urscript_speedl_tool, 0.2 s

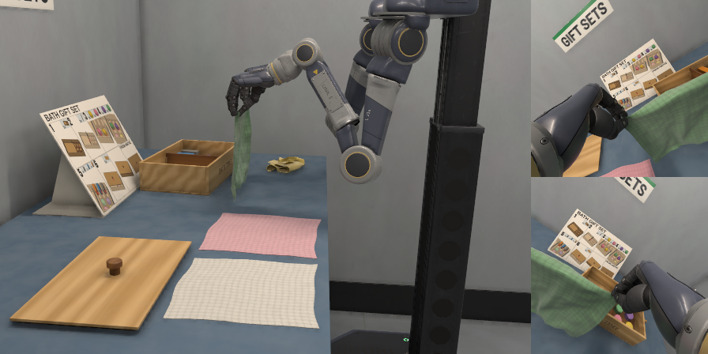R -54 204 1673, -39 92 -5, -92 -39 8, 0, tips 13 43 122, 21 46 124, 2 47 125, -13 47 122, -28 49 109. L -74 204 1452, -38 92 12, 92 39 -8, 0, tips 17 -35 123, 21 -48 125, 6 -45 124, -13 -47 122, -27 -49 109. Base. Camera 475, 0 26 97, 100 -2 0

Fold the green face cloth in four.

speedl(in_tool([-0.002, -0.045, 0.044, 0.11, 0.01, 0.01]), a=5) # right
rq_move(255) # right
set_thumb([0.000, 0.000, 0.000]) # right
set_index([0.000, 0.000, 0.000]) # right
set_middle([0.000, 0.000, 0.000]) # right
set_ring([0.000, 0.000, 0.000]) # right
set_little([0.000, 0.000, 0.000]) # right
speedl(in_tool([-0.010, 0.042, 0.043, -0.09, -0.01, 0.00]), a=5) # left
rq_move(254) # left
set_thumb([0.000, 0.000, 0.000]) # left
set_index([0.000, 0.000, 0.000]) # left
set_middle([0.000, 0.000, 0.000]) # left
set_ring([0.000, 0.000, 0.000]) # left
set_little([0.000, 0.000, 0.000]) # left
set_base([0.000, 0.000, 0.00])
